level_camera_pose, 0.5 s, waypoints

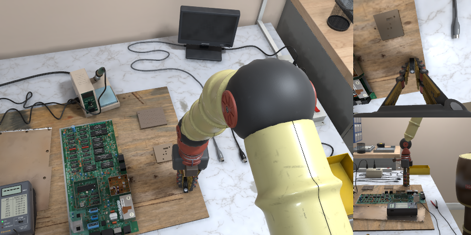R 83 989 477, 0 100 0, 100 0 8, 15. Camera 1017, 5 81 58, 100 -6 0
R521747369500600500600500508015

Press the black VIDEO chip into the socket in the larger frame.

R516735369500600500599500486009
